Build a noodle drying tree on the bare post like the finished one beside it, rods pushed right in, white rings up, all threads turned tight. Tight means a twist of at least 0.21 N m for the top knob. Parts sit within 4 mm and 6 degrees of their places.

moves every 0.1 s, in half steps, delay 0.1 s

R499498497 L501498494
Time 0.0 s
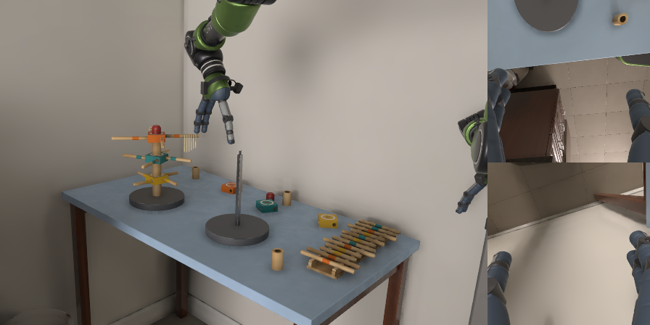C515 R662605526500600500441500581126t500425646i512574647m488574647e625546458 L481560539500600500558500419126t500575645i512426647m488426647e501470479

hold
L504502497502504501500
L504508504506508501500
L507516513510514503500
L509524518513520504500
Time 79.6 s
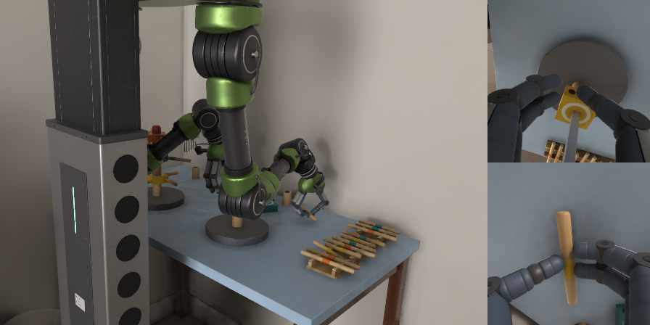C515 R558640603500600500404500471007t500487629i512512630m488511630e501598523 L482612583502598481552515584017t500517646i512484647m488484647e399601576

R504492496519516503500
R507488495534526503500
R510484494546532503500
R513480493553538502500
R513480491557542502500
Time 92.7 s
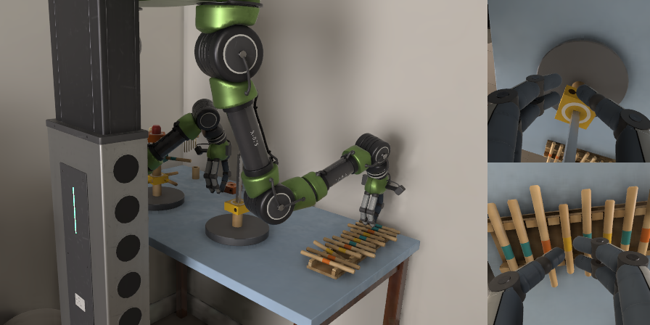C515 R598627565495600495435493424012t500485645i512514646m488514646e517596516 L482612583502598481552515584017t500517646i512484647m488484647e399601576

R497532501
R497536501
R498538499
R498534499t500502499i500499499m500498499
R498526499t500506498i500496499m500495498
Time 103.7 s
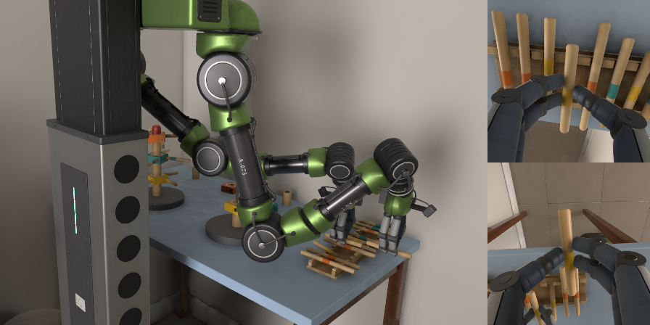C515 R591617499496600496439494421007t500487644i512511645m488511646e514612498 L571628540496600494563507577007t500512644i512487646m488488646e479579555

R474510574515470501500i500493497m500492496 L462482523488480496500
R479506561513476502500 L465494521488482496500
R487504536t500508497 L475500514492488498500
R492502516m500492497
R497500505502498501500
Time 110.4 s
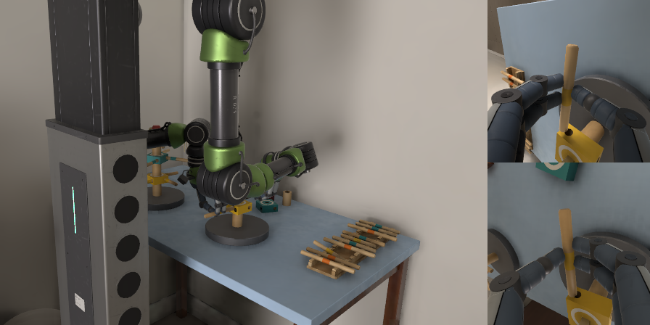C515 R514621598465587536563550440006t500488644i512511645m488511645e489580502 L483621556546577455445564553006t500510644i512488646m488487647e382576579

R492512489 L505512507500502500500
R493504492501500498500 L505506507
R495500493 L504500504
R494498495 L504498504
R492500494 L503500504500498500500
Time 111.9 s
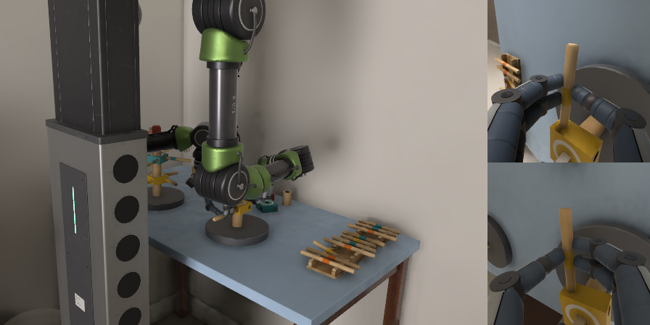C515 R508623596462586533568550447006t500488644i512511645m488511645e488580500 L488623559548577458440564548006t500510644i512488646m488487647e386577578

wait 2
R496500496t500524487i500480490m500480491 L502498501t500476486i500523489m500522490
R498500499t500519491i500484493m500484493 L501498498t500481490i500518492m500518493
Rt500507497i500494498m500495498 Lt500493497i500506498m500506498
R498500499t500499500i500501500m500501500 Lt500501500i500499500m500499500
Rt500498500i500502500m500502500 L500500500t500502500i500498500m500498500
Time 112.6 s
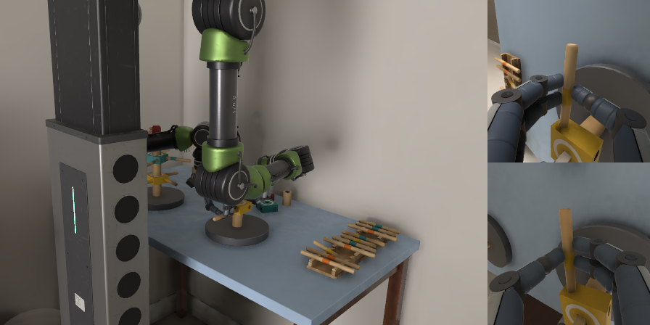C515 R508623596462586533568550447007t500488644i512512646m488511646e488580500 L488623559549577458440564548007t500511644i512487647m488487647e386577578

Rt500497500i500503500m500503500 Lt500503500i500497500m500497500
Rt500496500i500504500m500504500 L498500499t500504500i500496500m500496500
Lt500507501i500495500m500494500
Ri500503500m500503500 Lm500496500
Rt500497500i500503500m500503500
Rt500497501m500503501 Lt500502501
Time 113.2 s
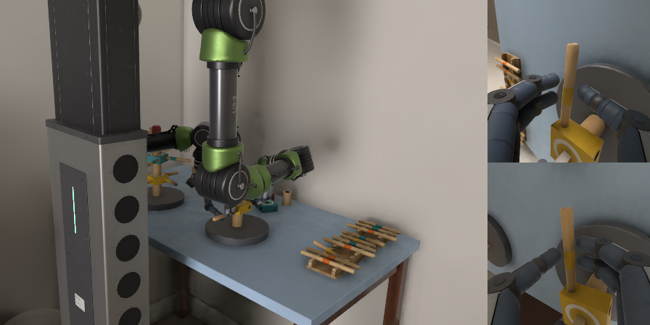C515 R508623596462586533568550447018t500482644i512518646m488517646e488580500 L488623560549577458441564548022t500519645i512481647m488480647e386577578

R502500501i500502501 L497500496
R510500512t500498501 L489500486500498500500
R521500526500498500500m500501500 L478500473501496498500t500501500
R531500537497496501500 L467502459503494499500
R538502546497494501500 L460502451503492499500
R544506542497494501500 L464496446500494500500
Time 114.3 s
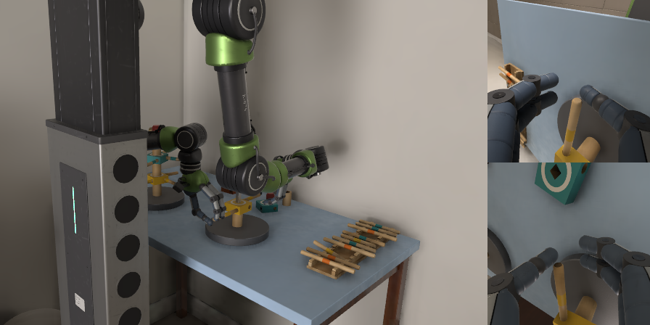C515 R520626606459587529570550449023t500479645i512520647m488520647e500578514 L481621546552577463438564545024t500521645i512480647m488480647e382576586

L500498496
hold
hold
R496498496 L502496501500502500500
R494494490500502500500 L503494504500504500500
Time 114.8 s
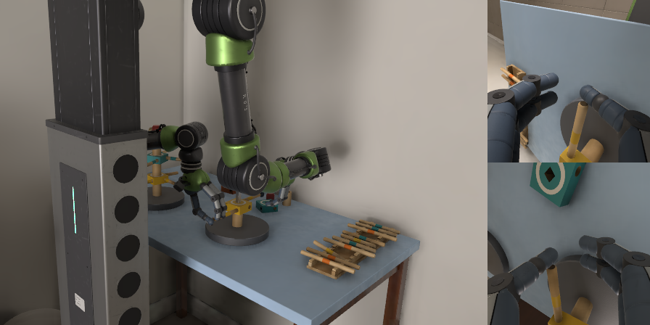C515 R522626605460587529570550449023t500479645i512520647m488520647e501578514 L482621545552577462438564545024t500521645i512480647m488480647e383576586

R492494489 L504496504
R492496489 L504498504
R489498495 L507500504
R486500497 L511498501
R483500494 L512498504
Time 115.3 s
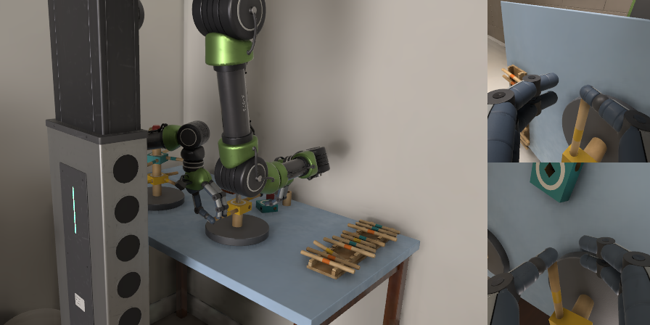C515 R521625604460587530569550448023t500479645i512520647m488520647e499579513 L483620546551577461439564546024t500521645i512480647m488480647e384576585

R482500487 L512498508
R483500480 L511498514
R480502477 L513498515
R480502477t500499501 L513498515
R480502477 L513498515
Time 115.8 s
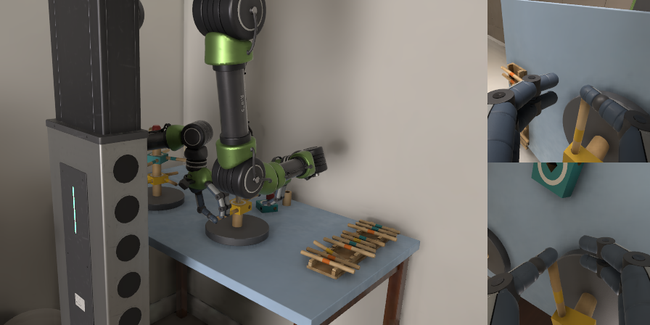C515 R519625603460587530569550447023t500479645i512520647m488520647e497579511 L485620547550577461438564546024t500521645i512480647m488480647e385577583

R480502477 L513498515t500499500
R481502475 L514498516
R481502475 L514498516
R480502477t500501499 L512500517
R482502478t500502499 L511500514
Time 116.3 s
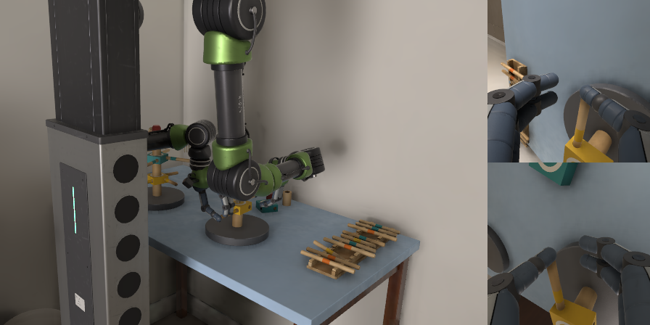C515 R516625600460587531569550447025t500477646i512520647m488520647e495580508 L487620550550577461438564546023t500521646i512480647m488480647e387577582

R483502480 L510498512
L507498508
hold
hold
Lt500501500
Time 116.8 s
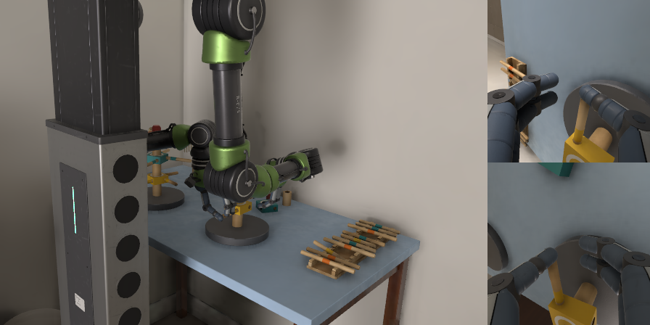C515 R515625598461587531569550447024t500479646i512520647m488520647e493580506 L488620551550577461438564546023t500521646i512480647m488480647e387578581

hold
R491502491
R494502495 L503498504
R498502499 L499498497
R502502505500496500500 L496498494504498497500
R504500509500496500500 L495498488
R504498509 L494498490
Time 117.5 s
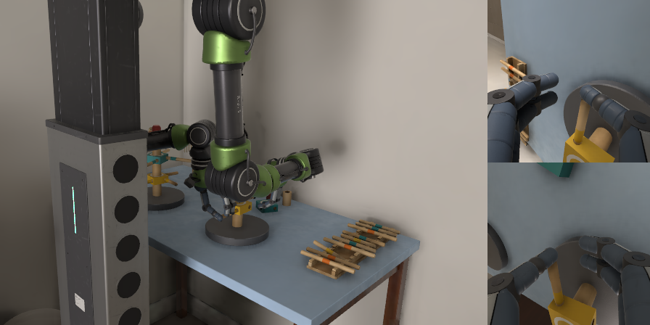C515 R515625598460587530569550448023t500479645i512520647m488520647e494580507 L488620551551577462438564546024t500522645i512480647m488480647e387577581

hold
L497500496500500500500
hold
hold
R510478494 L484480505
R523456485t500504500i500496500m500496500 L473460513t500496500i500504500m500504500
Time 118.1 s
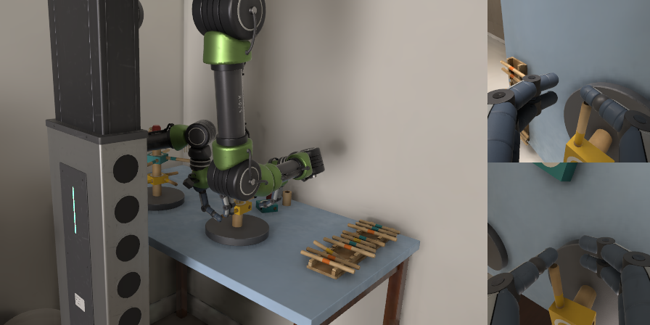C515 R516625599460587529570550448023t500479645i512520647m488520647e495580508 L488620550551577462438564546024t500522645i512480647m488480647e387577582

R545436469494510499500t500507498i500494499m500495499 L472442515504504497500t500493498i500506498m500506498
R562434451486522502500t500503500i500497500m500497500 L488438510508510493500t500497500i500503500m500503500
R574454432476540504500t500508497i500493498m500494498 L518450495515518487500t500492497i500507498m500507498
R578480416469554505500t500515493i500487495m500487495 L548466484522522482500t500485493i500512495m500513495
R577500409463562506500t500498501i500501500m500501500 L563478477529524483500t500501501i500499501m500499501
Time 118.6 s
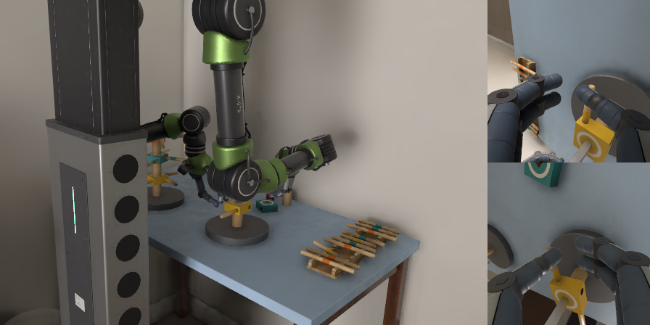C515 R526614592462588528562547437013t500485644i512515646m488515646e495580507 L485609552552577463443564552014t500516645i512485646m488485646e385577582

R576506406463566506500m500504502 L564480478530524484500i500495502m500495502
R576508406462566505500i500508503 L565480481530524488500
R573510407462566505500 L572480486527524491500
R571512406462566504500 L583480490522526495500
R569514407462568504500m500501500 L596480496519526498500
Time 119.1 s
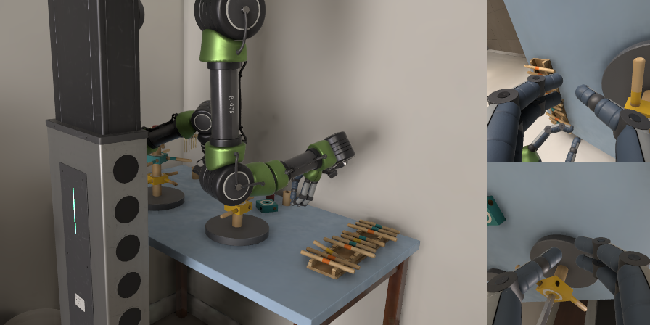C515 R543615572469593519521527406015t500483645i512515646m488515646e490580502 L499605548554578469461556573015t500517645i512485646m488485647e400580580

R568516404461568503500 L605478501514528503500
R565516405462568504500 L611474506511528505500
R564518402462568504500 L615468515507528508500
R561518403462566504500 L619464521504528509500
R556524410465562503500 L618458527504526511500
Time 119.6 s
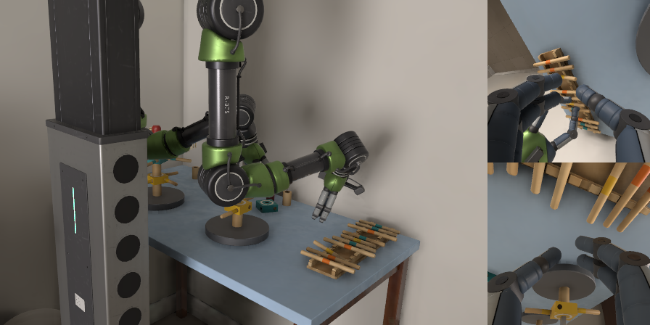C515 R558619551472596508471500404016t500483645i512516647m488516646e488580501 L523600549545583467477547585016t500517645i512484646m488484647e424579573

R547528418468556502500 L615454530501526512500
R526536439478540500500 L597456526501522512500
R508540462485524499500 L574462521500518509500
R498530481492512498500 L542474514
L517486506501504503500
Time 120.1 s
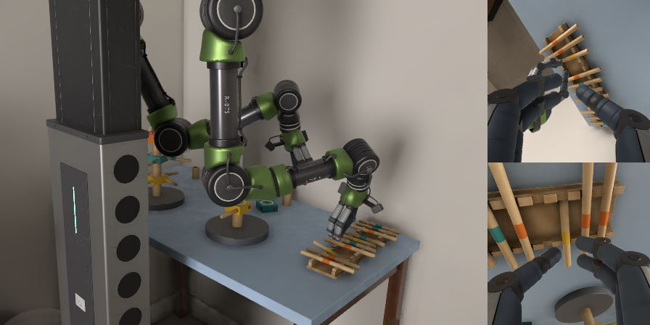C515 R567626534471596500438481424016t500483645i512516647m488516646e489580501 L546592554531587461489544589016t500517645i512484646m488484647e452569571

R496502498
hold
hold
R507508504496498507500
R513518504491496513500
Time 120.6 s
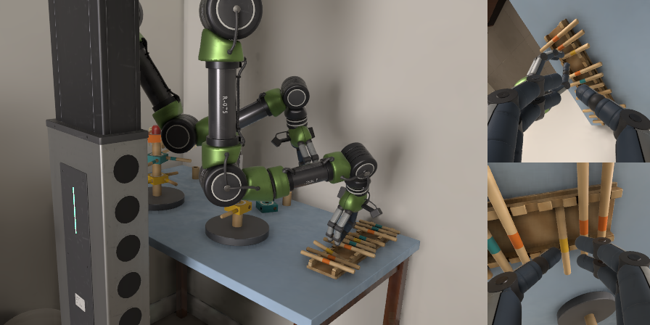C515 R567628533472596499436480426016t500483645i512516647m488516646e488580501 L548590555529587461490544589016t500517645i512484646m488484647e455568571

R513530504490494515500 L497498501
R505538503492496512500
R493544501496498507500 L497498501
R484544496
R482536496t500503499i500497499m500497499
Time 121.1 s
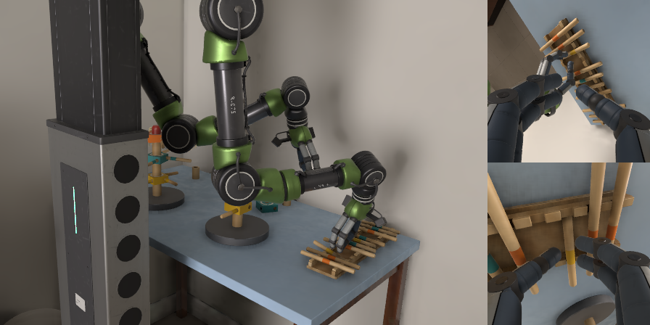C515 R569635534463593493441470425016t500483645i512516647m488516646e495580503 L549590555529587461490544589016t500517645i512484646m488484647e455568571

R486526497500500500500t500502500i500499500m500498500
Rt500504499i500497499m500497499
Rt500506498i500495498m500495498
Rt500508497i500492497m500492497
hold
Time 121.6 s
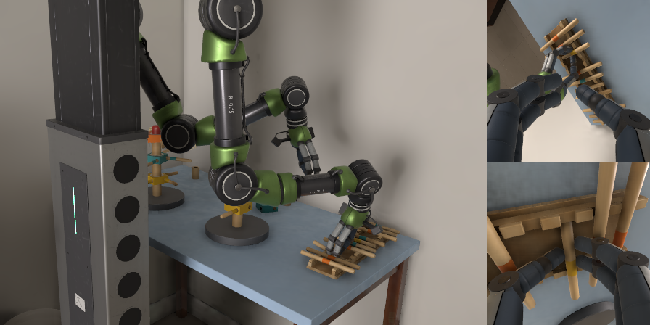C515 R567639534463593493441470425009t500488644i512514646m488514646e494580502 L548590555529587461490544589016t500517645i512484646m488484647e455567571

hold
hold
R495496497
R496488500499500497500
R497482501499500493500
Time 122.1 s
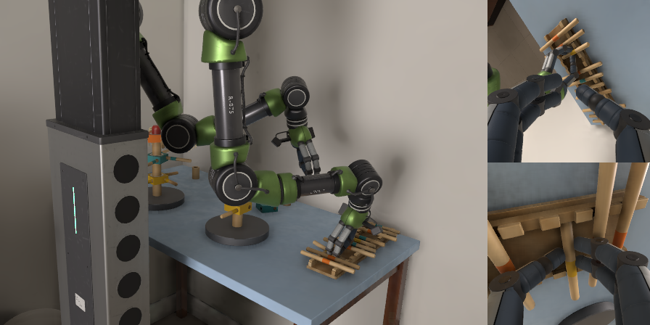C515 R567639534463592492441470425007t500488643i512512645m488513646e494580502 L549590555529587461490544589016t500517645i512484646m488484647e455568571

R497478501498500486500t500505498i500494498m500494498
R497480501496500480500t500504499i500496499m500496499
R495484502496500476500
R495486502495500473500t500504499
R496488500496500471500i500495499m500495499
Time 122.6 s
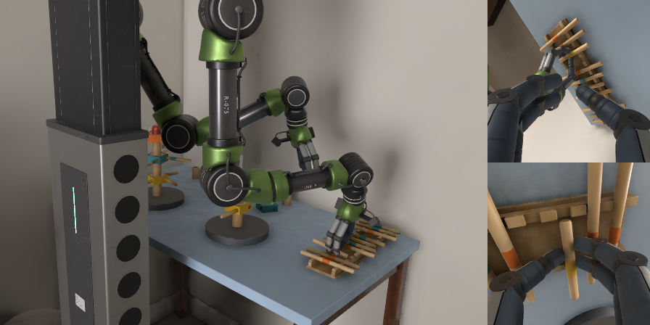C515 R567636534474596490437476426008t500488644i512513646m488513646e488580501 L549590555529587461490544589016t500517645i512484646m488484647e455568571

R501492494500500473500
R507494490505500476500
R512498486510500480500t500506498i500495498m500495498
R512500486512500486500
R508498488509500491500
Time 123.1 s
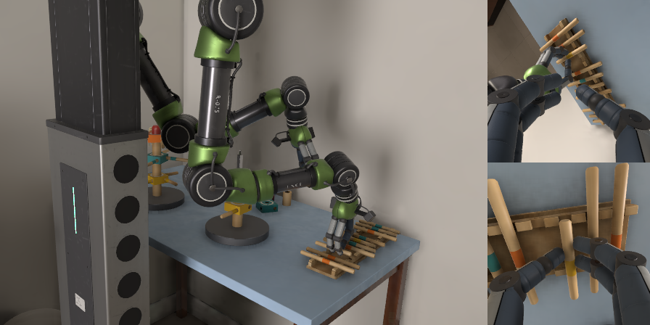C515 R569635532492599493434489425008t500488644i512512646m488513646e479579498 L549590555529587461490544589016t500517645i512484646m488484647e455568571

hold
hold
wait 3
R497500501
R496500503
hold
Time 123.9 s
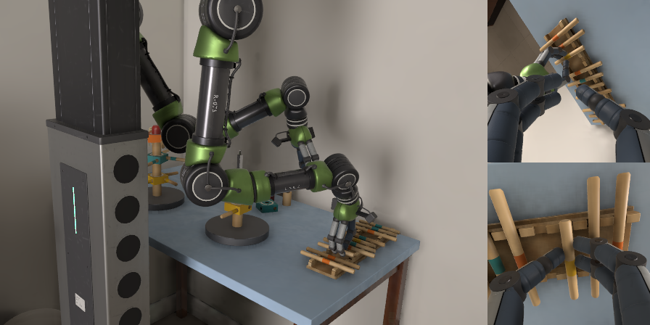C515 R570635531495600496434493425008t500488644i512512646m488513646e477579498 L549590555529587461490544589016t500517645i512484646m488484647e455568571

hold
hold
R498476499
R496450498 L498500499500502500500
R495418493499498502500 L506510501507512504500
R491396487499496502500 L516522504517524506500
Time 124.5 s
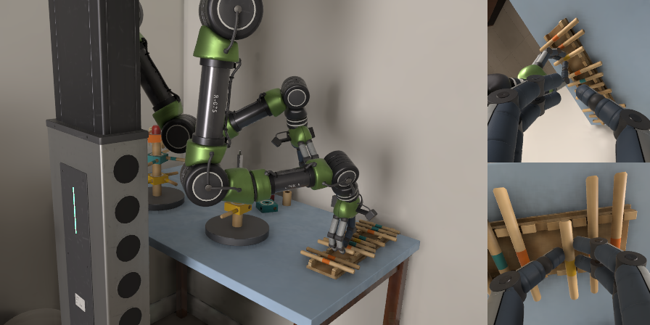C515 R570632531495600496434493425008t500488644i512512646m488513646e477579498 L549590555529587461490544589016t500517645i512484646m488484647e455567571

R487388473496492504500 L529538505527538509500
R479392461495490506500t500507497i500494498m500494498 L539552511532548512500
R474400449492488507500t500508497i500493498m500493498 L546566525535556511500
R471408446492486507500t500509496i500492497m500492497 L551576537533560510500
R469418445491486504500 L562574533533562510500
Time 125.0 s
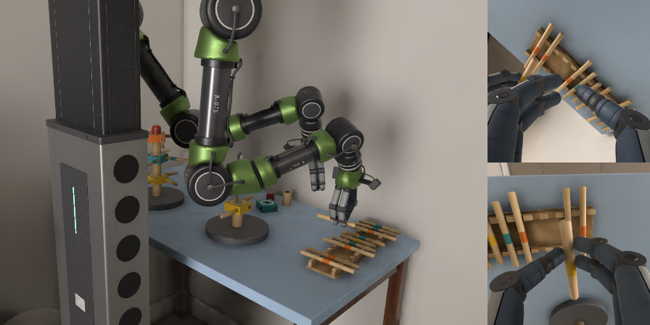C515 R567609525492599493438490422007t500488644i512512646m488513646e480580499 L555600557512595472514527595016t500517645i512484646m488484647e463562569

R469430446492486503500 L568570525533560510500
R471444454492488503500 L542576528528550507500
R478456464495490502500 L505588534520538505500
R481468475496492500500 L481588533513524502500
R485478486497494501500t500505498i500494498m500495498 L478574522507514499500
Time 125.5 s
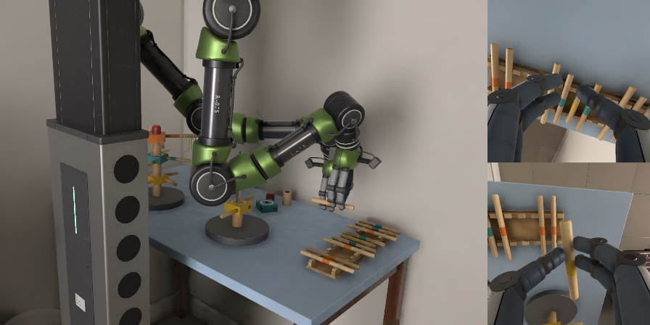C515 R561595514491599487447484417007t500488644i512512646m488512646e481580501 L566617564497600491551509586016t500517645i512484646m488484647e473554567

R490488493 L486544511
hold
Rt500506498i500495498 L497506501
R498498499
hold
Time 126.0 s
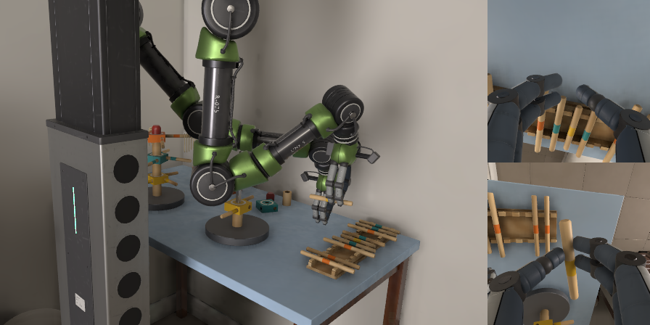C515 R559592512491599485449483416008t500488644i512512646m488513646e482580501 L563627568496600494556507583016t500517645i512484646m488484647e471556568

hold
hold
L496496500
hold
hold
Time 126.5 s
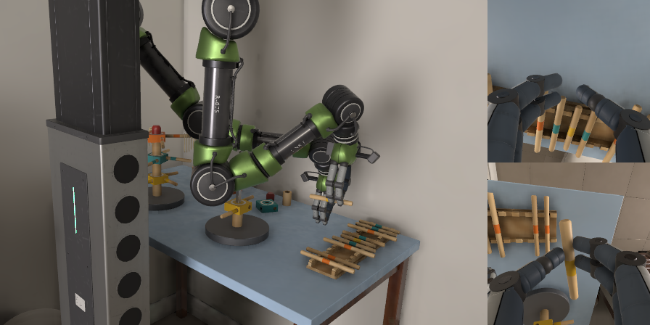C515 R559592512491599485449483416008t500488644i512512646m488512646e482580501 L563627568497600494556507583016t500517645i512484646m488484647e470556568

L497498501
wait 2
B504498496
B514491486
B526482474
B534476467
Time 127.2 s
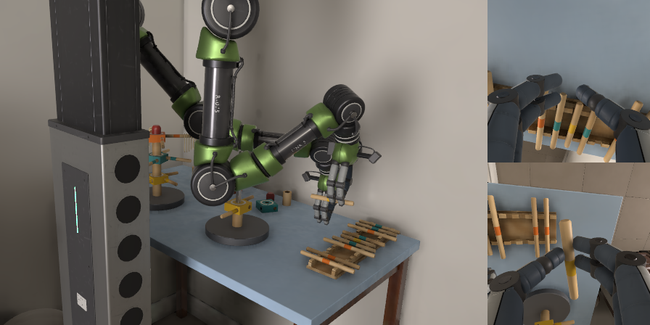C515 R561591511491599485447483417008t500488644i512512646m488512646e485580501 L565626566497600494557506582016t500517645i512484646m488484647e474556568

B533477468
B524484477
B510494490
hold
hold
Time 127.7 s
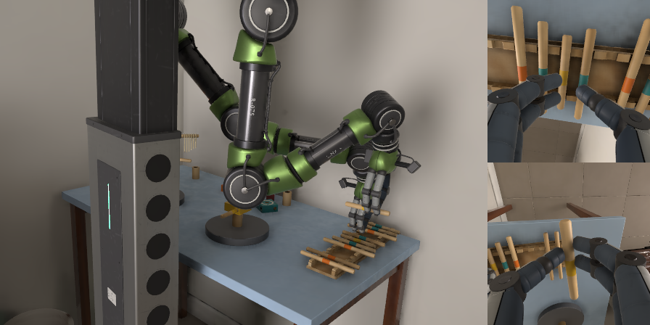C515 R580593502488598486440482422008t500488644i512512646m488512646e499580499 L589628557495600495565507576016t500517645i512484646m488484647e494557568

hold
hold
hold
L506502501
hold
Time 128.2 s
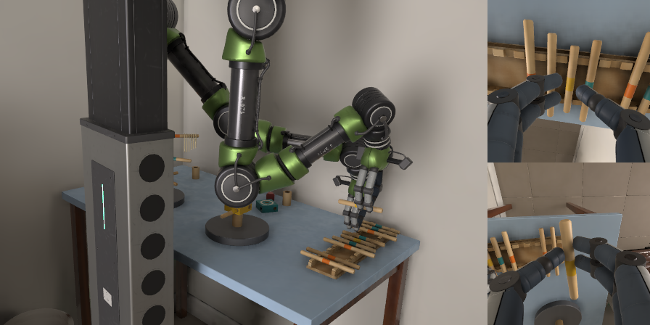C515 R576592502489599486440483422008t500488644i512512646m488512646e498580499 L585627557496600495565507576016t500517645i512484646m488484647e494556568

hold
hold
R496498500
hold
L500500500
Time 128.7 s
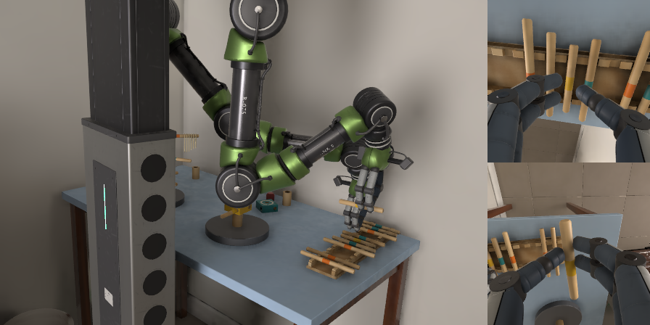C515 R575592502490599486440483422008t500488644i512512646m488512646e498580499 L585627557496600495565507576016t500517645i512484646m488484647e493557568

L498506499
L496516498500502500500
L497526496
L500534496500502500500
L502538496
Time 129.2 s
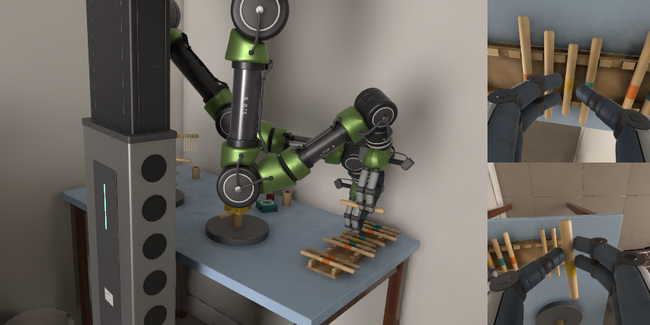C515 R576592502490599486440483422008t500488644i512512646m488512646e498580499 L586629557496600495565507576016t500517645i512484646m488484647e494556567

L501540498500502500500t500499500i500501500m500501500
L498534499t500497499i500502499m500502499
L496526500t500494497i500505498m500505498
L497514501t500500501i500501500m500501500
L497508501t500503502m500499501
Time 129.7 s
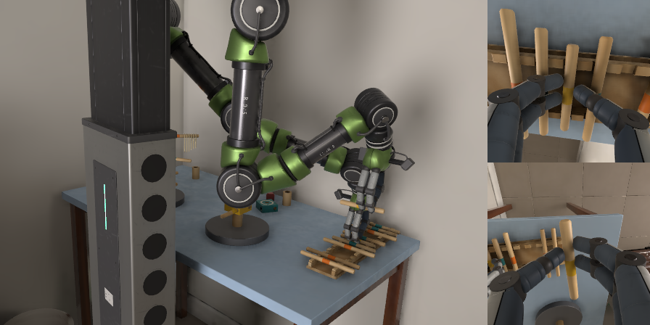C515 R576592502489599486440483422008t500488644i512512646m488512646e498580499 L586637556495600495566507575010t500513644i512486646m488486646e498552566

Lt500501501i500501500m500501500
Lt500497499i500505498m500505498
Lt500493497i500508497m500508497
hold
Lt500493497i500508497m500509497
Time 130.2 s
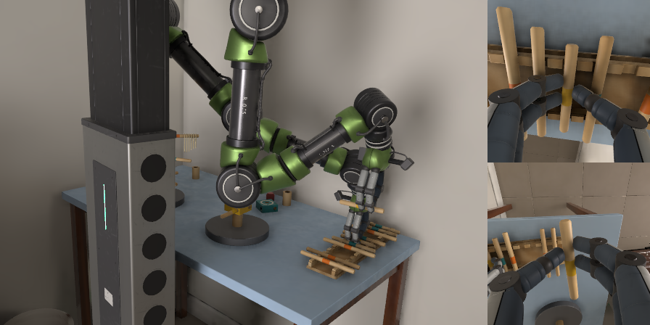C515 R576592502490599486440483422008t500488644i512512646m488512646e498580499 L586638556496600495566507575008t500511644i512487646m488487646e498552566

hold
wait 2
L496478500
R501498498500498500500 L496454500
R516504490500486496500 L497430496
R538508478499470488500 L496420491503502499500
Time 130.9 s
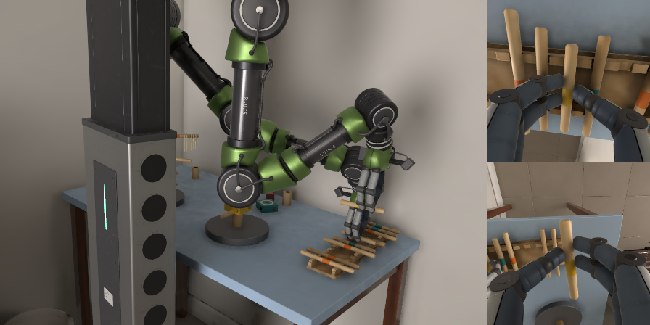C515 R577592502490599486441483421008t500488644i512512646m488512646e498580499 L586634556495600495566507575007t500511644i512487645m488487646e497553567

R561516468498452481500 L490412479507504499500
R574518463499438475500 L486406464512506499500
R576520468496432471500 L476396450514508498500
R571518479494430468500 L468386439517510497500
R563514495490430466500 L452376434517510497500
